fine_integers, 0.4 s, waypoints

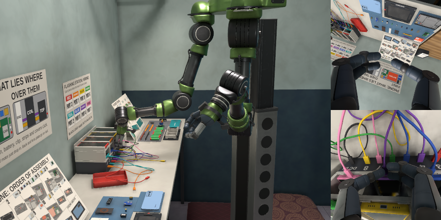R 524 -419 85, 15 -16 -98, 40 91 -9, 3, tips 0 -10 129, 12 10 131, -12 10 131. L 426 450 396, 56 -47 -68, 41 87 -26, 20, tips 0 19 129, 12 -18 130, -12 -18 131. Base. Camera 812 1474 735, -28 -93 -23, -95 30 -3
52374,-41932,8456,5863,28949,-1931,313,0,-1037,12880,1151,996,13076,-1152,978,13088,42595,44958,39587,3901,23474,-5243,2020,0,1922,12944,1151,-1791,13026,-1152,-1826,13051,0,0,0

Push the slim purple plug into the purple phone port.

53064,-42245,8645,5740,28918,-1904,0,0,561,11679,1151,-159,12373,-1151,-336,12278,42601,44998,39564,3792,23531,-5275,2006,0,1964,13002,1152,-1843,13023,-1152,-1829,13043,-15,-12,3
